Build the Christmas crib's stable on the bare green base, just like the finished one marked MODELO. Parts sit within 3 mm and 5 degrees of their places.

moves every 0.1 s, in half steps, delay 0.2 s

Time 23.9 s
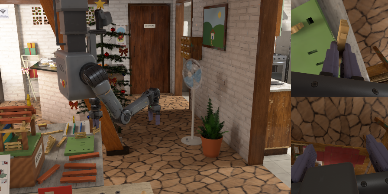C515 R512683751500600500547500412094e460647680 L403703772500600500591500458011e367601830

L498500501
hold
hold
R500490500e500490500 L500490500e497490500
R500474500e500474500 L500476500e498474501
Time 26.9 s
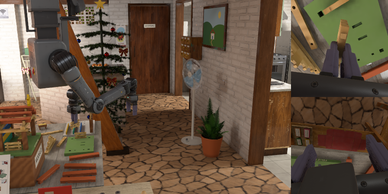C515 R471664745500600500547500412094e421627673 L364687764500600500587500451011e331583823

hold
hold
hold
hold
L509512478500514500500
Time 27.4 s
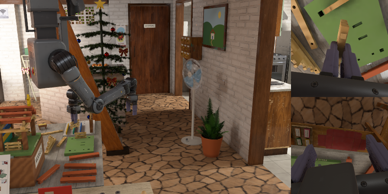C515 R472663745500600500547500412094e420627673 L364687764500600500587500451011e330583823

L516524455500528500500
L523528445500534500500
L523526447500534500500
L518526448500534500500
L520528447500534500500
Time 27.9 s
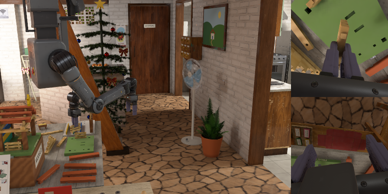C515 R472663745500600500547500412094e420627673 L368692755499600500575500434011e340590820

L520528447500534500500
L520526447500534500500e564534461
L521526449500534500500e562530460
L521526449500534500500e555530457
L520528447500534500500e550530454
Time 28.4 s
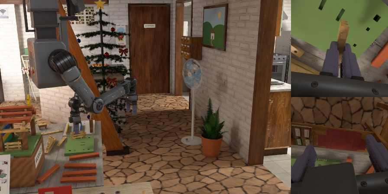C515 R472663745500600500547500412094e420627673 L373700740499600500550500413011e357602810

L519528450500532500500e545528453
L515536461500528500500e534522462
L510540474500524500500
L505528486499514498500
L502514496
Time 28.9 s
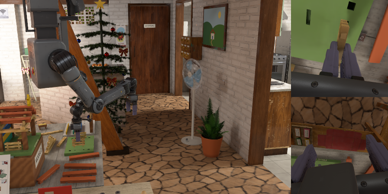C515 R472663745500600500547500412094e420627673 L378709727499600500522501402011e371609798

L498506501500500500500
hold
hold
hold
hold
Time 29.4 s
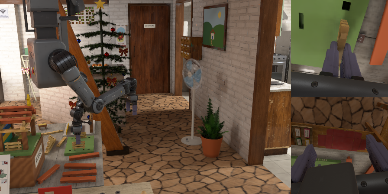C515 R472663745500600500547500412094e420627673 L379712726499600500518500402011e372611795

hold
L503500500
L503504500
L502508499
L499508498
L498508501
L500508500
L500510500
